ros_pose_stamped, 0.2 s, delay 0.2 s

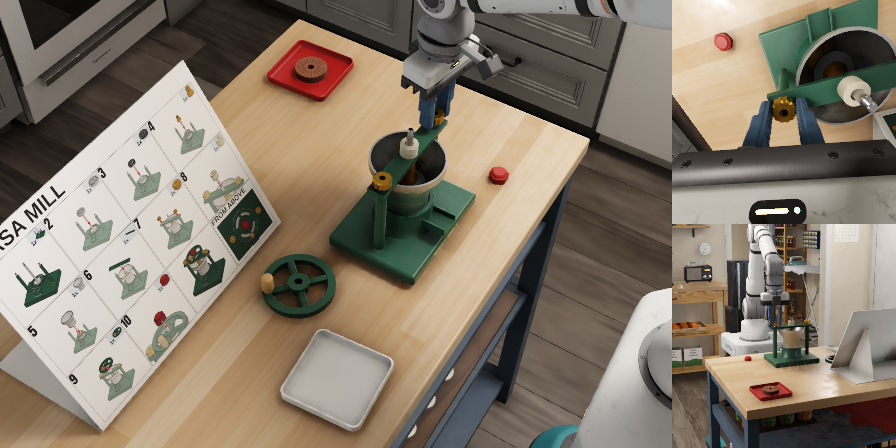R 533 -88 178, 1 0 -100, 23 97 0, 26. Base. Camera 142 834 1116, 33 -55 -77, -86 -52 0
pose: {position: {x: 0.5331, y: -0.0880, z: 0.1775}, orientation: {x: 0.115, y: 0.993, z: 0.000, w: 0.003}}
gripper: {position: 0.0258}
base: {forward: 0.0000, left: 0.0000, turn_left: 0.000}

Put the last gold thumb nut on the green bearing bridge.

pose: {position: {x: 0.5332, y: -0.0882, z: 0.1762}, orientation: {x: 0.548, y: 0.836, z: 0.005, w: 0.001}}
gripper: {position: 0.0144}
base: {forward: 0.0001, left: 0.0000, turn_left: 0.000}
